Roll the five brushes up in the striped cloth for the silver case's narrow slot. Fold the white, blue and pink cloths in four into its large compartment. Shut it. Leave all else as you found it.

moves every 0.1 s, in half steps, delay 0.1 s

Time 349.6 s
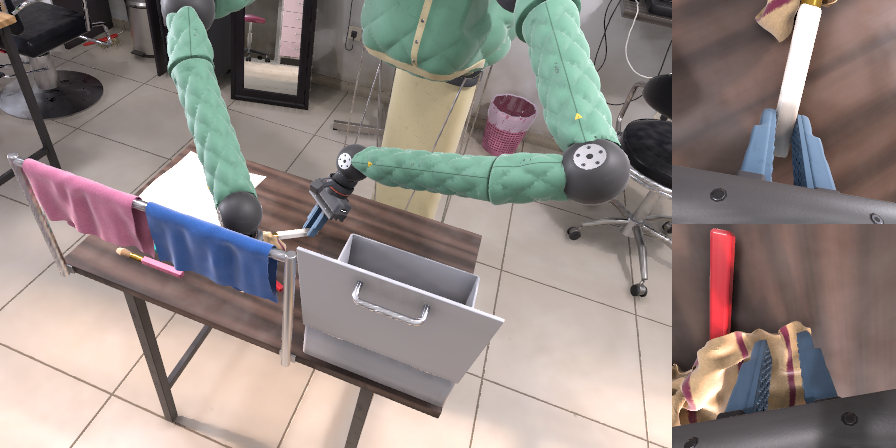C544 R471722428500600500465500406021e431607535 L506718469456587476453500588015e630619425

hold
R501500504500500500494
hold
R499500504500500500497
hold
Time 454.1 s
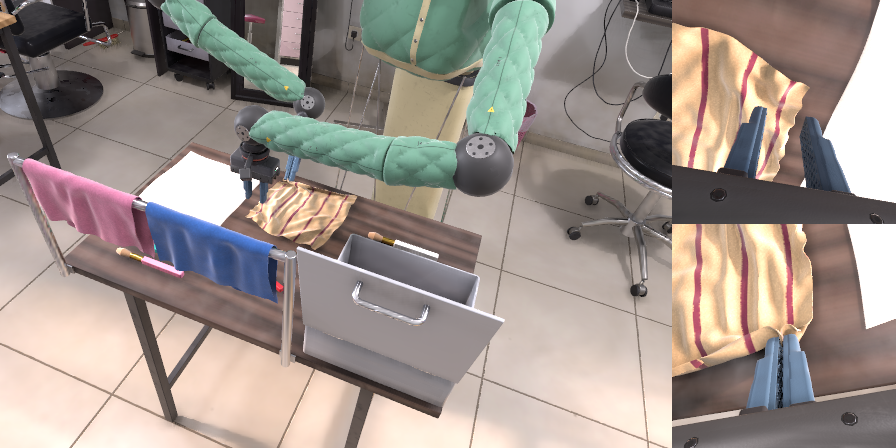C544 R490719521480582446406501535002e400622603 L471707485500600500406500535030e584627434

L500564485e493528514
L500570484e494534516
L498558486e493528514
L502534493e494520510
L501508498
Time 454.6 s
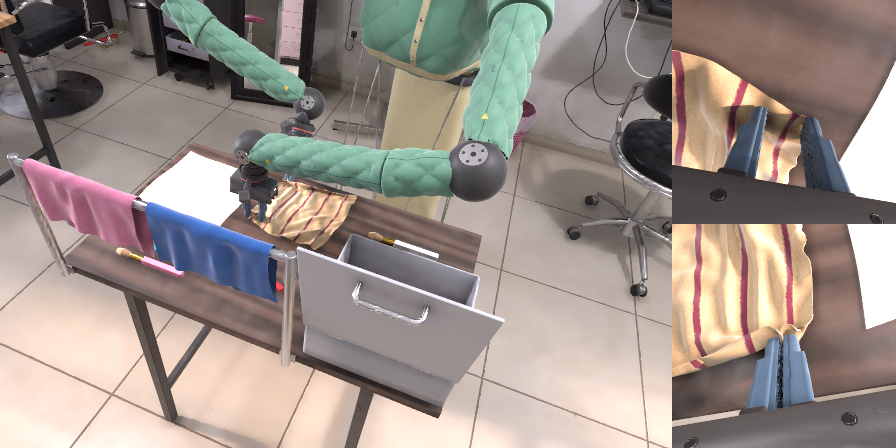C544 R490719521481582446406501535002e400622603 L471722482500600500406500535030e583633436

hold
hold
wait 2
L502502500500500500497
hold
L504502499500500500497
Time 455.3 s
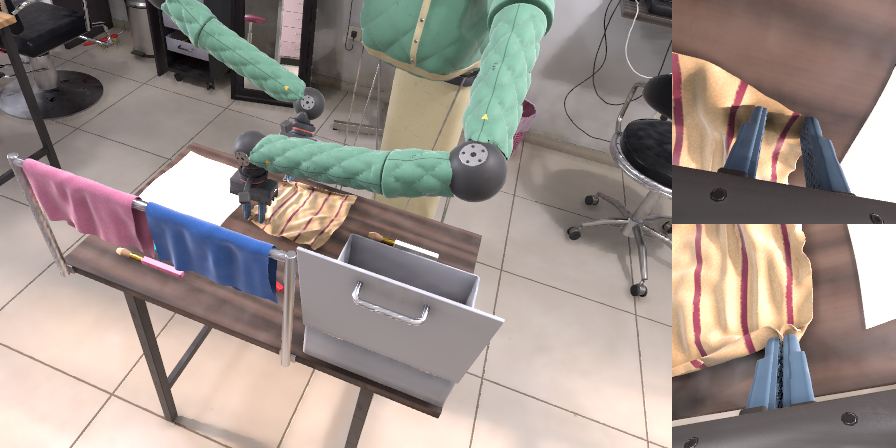C544 R490719521480582446406501535002e400622603 L471722482500600500406500535030e583633436

L504502499500500500497
hold
L504502501500500500497
hold
L502502501500500500497
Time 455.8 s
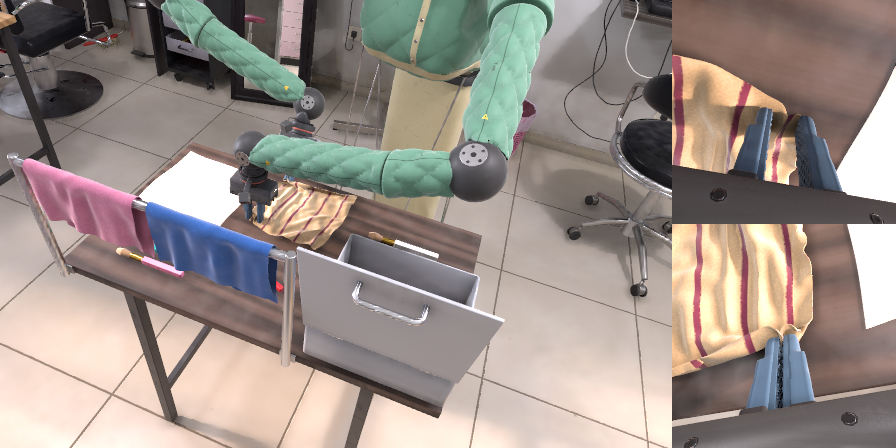C544 R490719521480582446406501535002e400622603 L471722482500600500406500535021e584633436

hold
L504502501500500500497
hold
L504502499500500500497
hold
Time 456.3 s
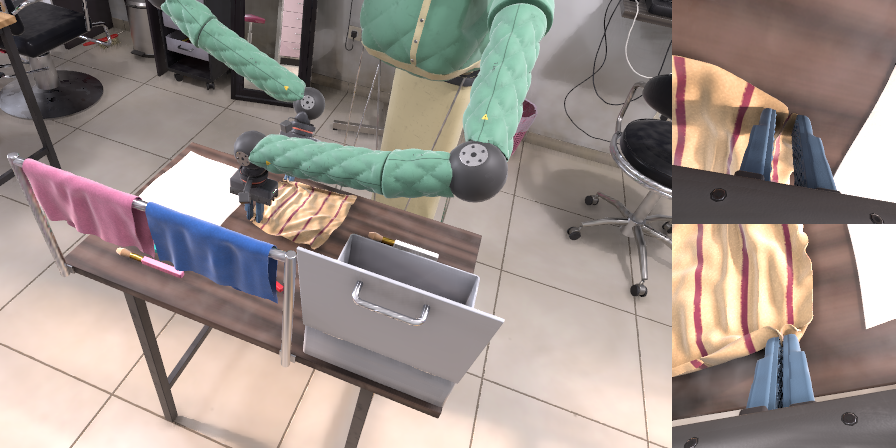C544 R490719521480582446406501535002e400622603 L471722482500600500406500535016e584633436

L502502501500500500497
hold
L504502499500500500497
hold
L504502501500500500497
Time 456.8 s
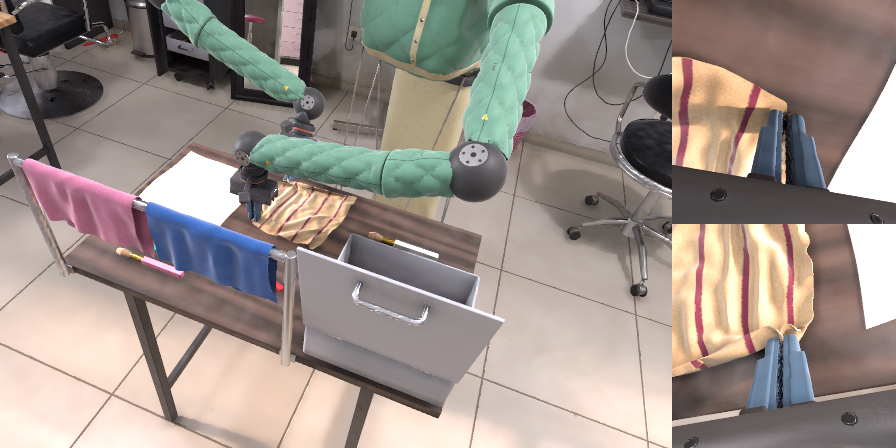C544 R490719521480582446406501535002e400622603 L471722482500600500407500536005e584633436

hold
hold
hold
hold
L502502501500500500506
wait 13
L500494492
L496490483
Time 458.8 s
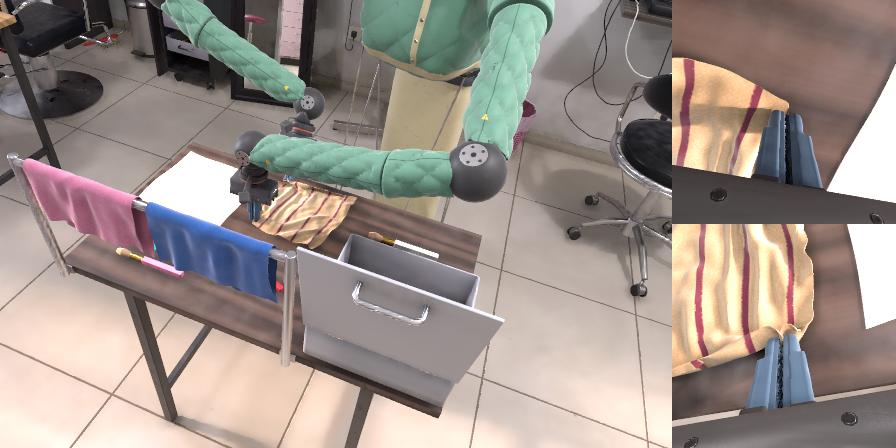C544 R490719521480582446406501535002e400622603 L471722482500600500407500536002e584633436

L494488475
L491492471
L490494468
L488496468
L489496472
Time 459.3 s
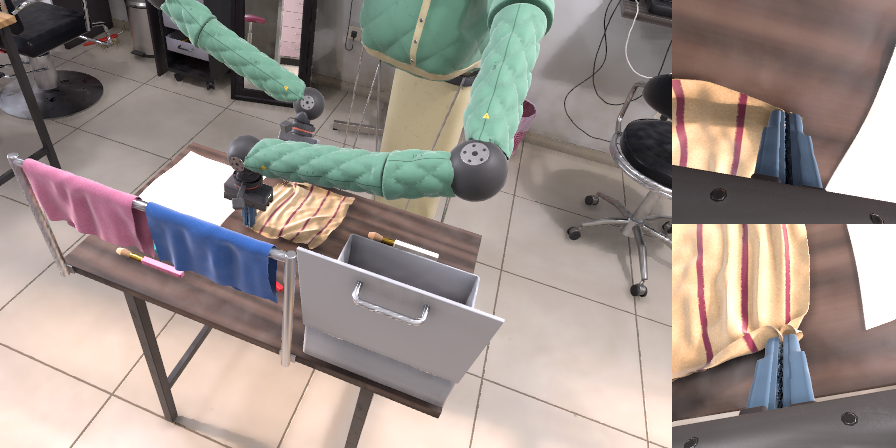C544 R490719521480582446406501535002e400622603 L468720475500600500407500536002e584632436

L492496477
L497496486
Le488496503
hold
hold
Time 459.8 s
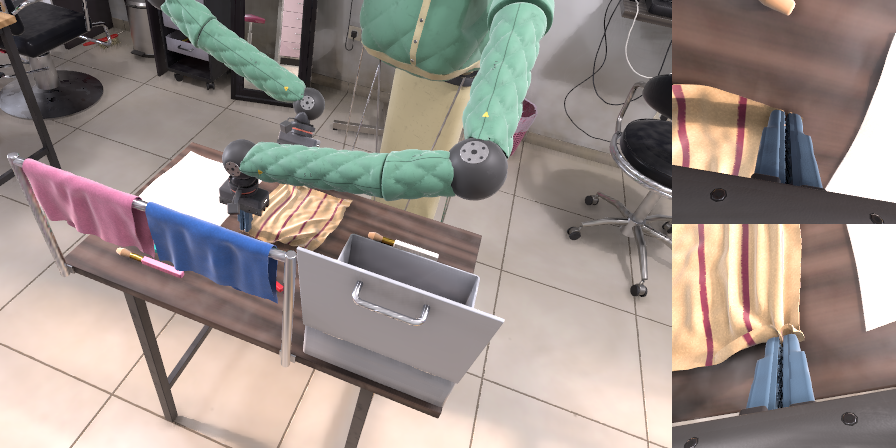C544 R490719521480582446406501535002e400622603 L466720471500600500407500536002e583631436

hold
L501498496
L498498492
L498498492
L498496492
L500496494
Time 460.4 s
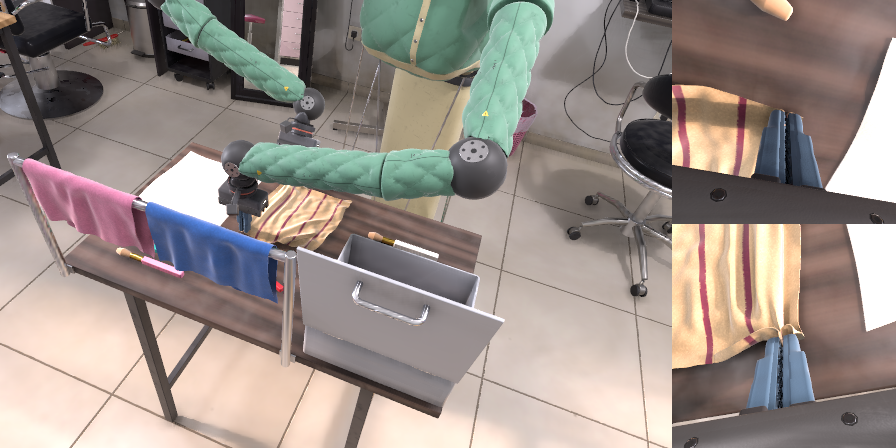C544 R490719521480582446406501535002e400622603 L466720471500600501407500536002e582631435

hold
hold
hold
L500496494
L498496492
L498496490498498500500
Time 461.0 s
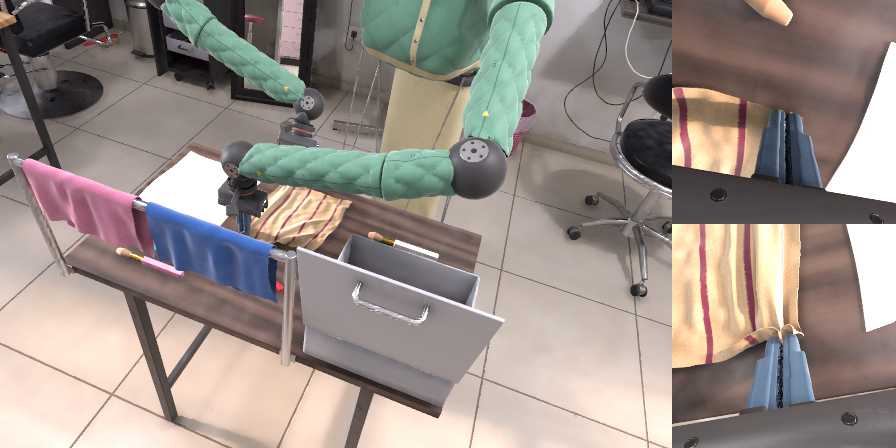C544 R490719521480582446406501535002e400622603 L466720470500600501407500536002e583631435

L498498490
hold
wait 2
L500496494
L499496490
L497496488
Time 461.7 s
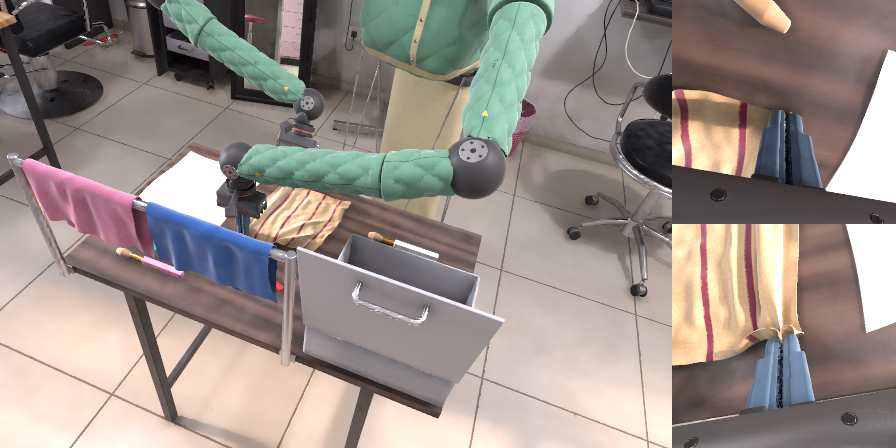C544 R490719521480582446406501535002e400622603 L465721469501600501406500535002e582631436

L498496490
L498496492
hold
hold
hold
